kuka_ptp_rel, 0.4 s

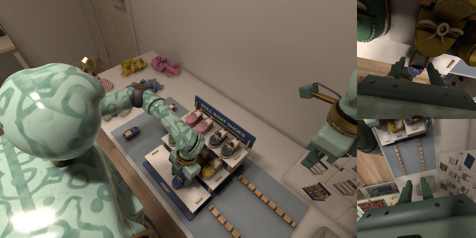R joints 149 45 -118 84 -104 126 -101, 504 -311 410, 0 0 -100, 100 0 0, 23. L joints 85 5 -89 103 123 -112 134, 342 -47 99, -21 0 -98, 0 -100 0, 57. Torso joints 262. Base. Camera 145 -281 799, 42 50 -76, 75 -66 -2

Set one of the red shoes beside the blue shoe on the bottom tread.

L: PTP_REL {A1 1.80, A2 -0.01, A3 0.41, A4 0.05, A5 2.00, A6 -0.26, A7 0.24}
